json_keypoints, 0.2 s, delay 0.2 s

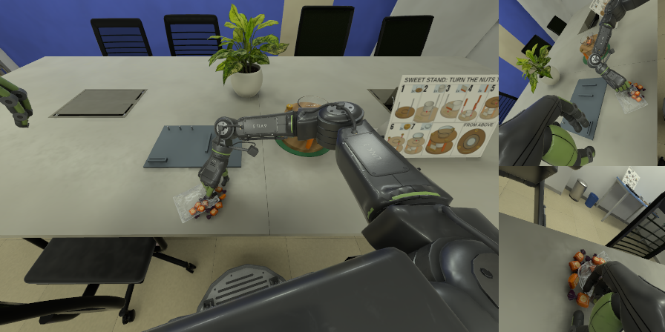R 421 0 -3, 0 0 -100, -68 74 0, 18, tips 17 24 107, 17 70 108, 7 43 74, -10 40 66, -21 39 60. L 425 314 339, 0 0 -100, -48 88 0, 29, tips 15 -25 125, 24 -68 125, 7 -69 125, -10 -40 66, -21 -39 59. Base. Head -16 50. Camera 96 -19 506, 61 -17 -77, -27 -96 0
{"right": {"points": [421.7, 0.4, 116.7, 434.0, -14.1, -3.3, 408.3, 14.0, -3.3], "thumb": [17.2, 23.5, 106.6], "index": [16.8, 69.8, 107.9], "middle": [6.6, 43.5, 74.0], "ring": [-10.0, 40.5, 65.9], "little": [-21.2, 39.0, 59.7]}, "left": {"points": [424.6, 313.3, 459.2, 413.0, 334.9, 339.3, 436.3, 292.3, 339.2], "thumb": [14.8, -25.0, 124.7], "index": [23.7, -68.4, 125.3], "middle": [6.6, -68.6, 124.8], "ring": [-9.7, -40.1, 65.7], "little": [-21.1, -38.7, 59.2]}, "base": [0.0, 0.0, 0.000], "head": [-0.272, 0.879]}

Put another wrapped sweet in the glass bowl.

{"right": {"points": [420.8, -1.7, 115.7, 432.0, -11.6, -4.4, 408.4, 7.7, -4.3], "thumb": [17.2, 28.5, 106.6], "index": [17.7, 62.6, 107.9], "middle": [6.6, 43.5, 74.1], "ring": [-10.1, 40.9, 65.1], "little": [-20.8, 38.9, 59.7]}, "left": {"points": [424.7, 313.1, 459.3, 412.9, 335.0, 339.3, 436.4, 292.0, 339.2], "thumb": [14.7, -25.1, 124.7], "ring": [-9.7, -40.1, 65.0], "little": [-20.5, -39.0, 58.4]}}
